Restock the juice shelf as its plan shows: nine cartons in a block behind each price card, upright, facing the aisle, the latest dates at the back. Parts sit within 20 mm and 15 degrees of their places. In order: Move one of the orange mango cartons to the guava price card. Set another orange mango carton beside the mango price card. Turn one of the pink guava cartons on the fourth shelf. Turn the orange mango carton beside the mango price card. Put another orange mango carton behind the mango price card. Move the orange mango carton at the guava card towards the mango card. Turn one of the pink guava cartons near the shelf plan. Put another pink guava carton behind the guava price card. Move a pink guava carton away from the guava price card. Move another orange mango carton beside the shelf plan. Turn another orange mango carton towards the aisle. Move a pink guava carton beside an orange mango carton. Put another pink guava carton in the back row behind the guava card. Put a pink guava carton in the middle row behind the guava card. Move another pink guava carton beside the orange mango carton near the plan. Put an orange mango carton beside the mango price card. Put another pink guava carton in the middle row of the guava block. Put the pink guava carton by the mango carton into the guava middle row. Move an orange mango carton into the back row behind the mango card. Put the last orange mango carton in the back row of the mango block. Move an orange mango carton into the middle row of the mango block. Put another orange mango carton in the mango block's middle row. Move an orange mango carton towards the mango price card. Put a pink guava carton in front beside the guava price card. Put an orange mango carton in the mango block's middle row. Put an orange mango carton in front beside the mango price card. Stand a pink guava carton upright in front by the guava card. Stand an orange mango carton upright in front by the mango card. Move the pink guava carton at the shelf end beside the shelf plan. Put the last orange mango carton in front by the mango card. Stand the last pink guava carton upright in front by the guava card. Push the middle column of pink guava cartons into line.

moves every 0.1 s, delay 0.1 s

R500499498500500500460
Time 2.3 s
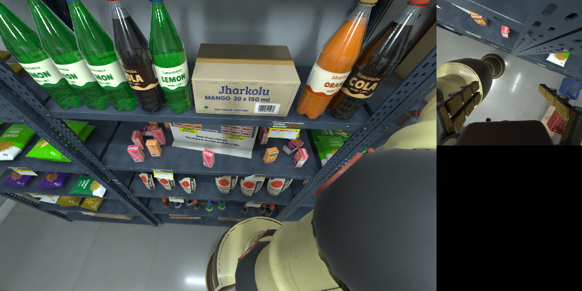C553 R612610313501600500593500536132e528532252 E480553

R502496497501503500460
R507491494503507500460
R511486491504511500500
R514483488505514501500
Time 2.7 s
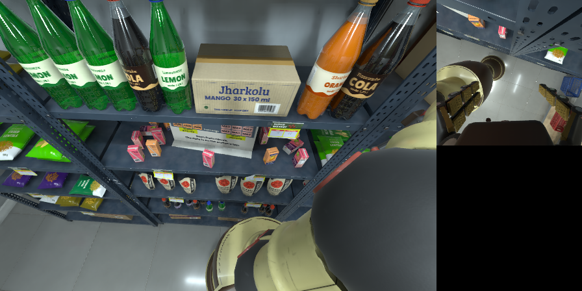C553 R614608312500600503596499529131e527532252 E480553

R516482487505516501460
R516481486505516500460
R516481487505516500460
R516481487505516500460
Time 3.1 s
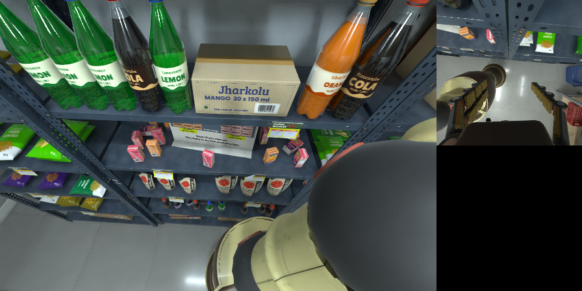C553 R621601307501599511600499505100e527531254 E480553

R515483489505514500460
R513486491504512500460
R509490493502508500463
hold
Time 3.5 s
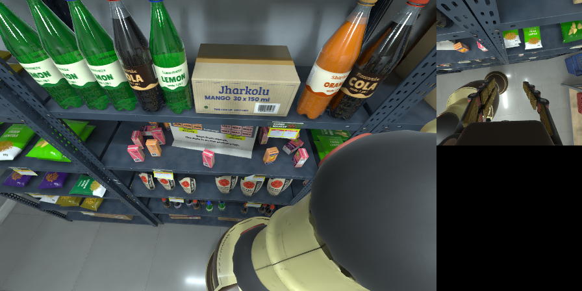C553 R627594303503598517599500484064e527531255 E480553

hold
hold
hold
hold
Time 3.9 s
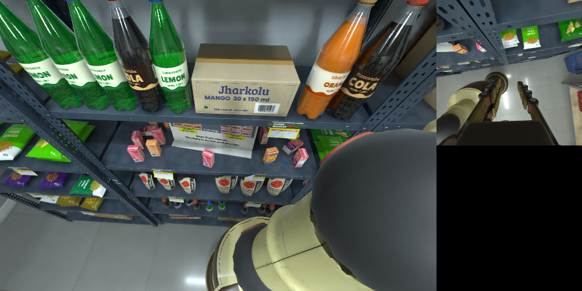C553 R628594303503598517599500483040e528530255 E480553

hold
R499497498
hold
R499498498
hold
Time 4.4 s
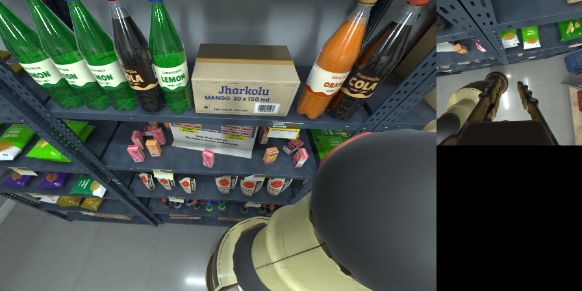C553 R627593302503598517599500483040e527530255 E480553

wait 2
R499501499
R499504499e500505500
R499507499e500510500
R499510499e500513500
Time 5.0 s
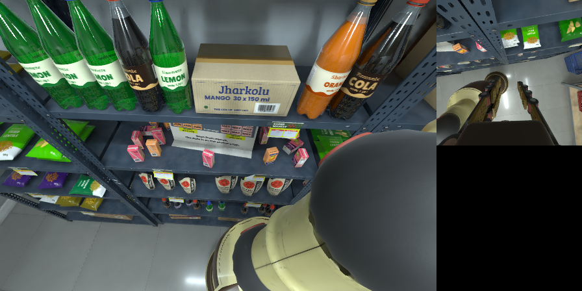C553 R627594302503599517599500483040e527530255 E480553

R500513499e500515500
R500517498e500518500
R499520498e500520500
R499522499e499521500
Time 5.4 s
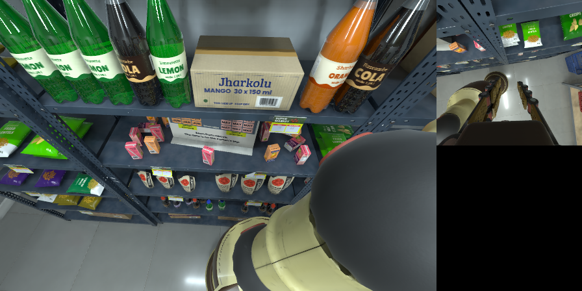C553 R628594302503599517599500483040e527530255 E480553

R499523499e500521500
R499522499e500521500
R500520499e500521500
R500519499e500521500
